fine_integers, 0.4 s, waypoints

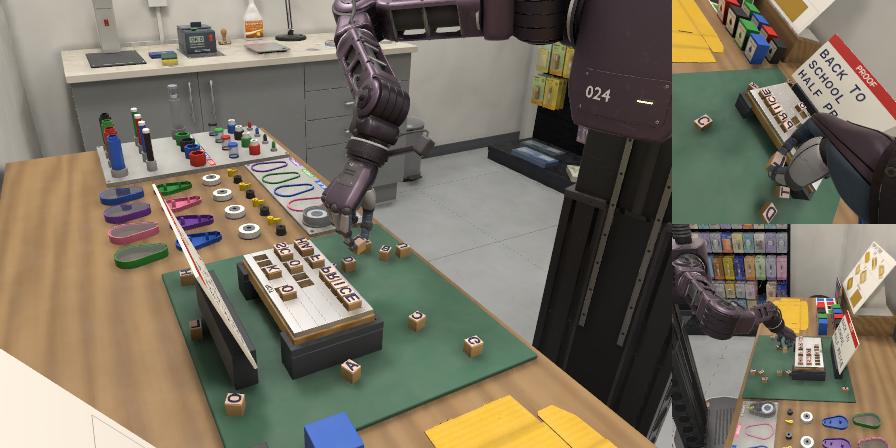R 398 -217 104, -13 3 -99, 98 13 -12, 8, tips 13 24 104, 13 52 105, 6 38 53, -8 35 47, -18 35 43. Base. Camera 867 297 491, -57 -68 -46, -77 64 0
39798,-21658,10407,-20011,-22687,976,785,1288,2430,10427,1285,5168,10546,574,3782,5305,-810,3548,4733,-1825,3459,4312,0,0,0

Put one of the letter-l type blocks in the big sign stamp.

45276,-24909,11837,-23466,-19023,1944,0,1368,3882,9958,1478,3809,10081,569,3729,5361,-820,3477,4778,-1799,3461,4308,-6,-8,1
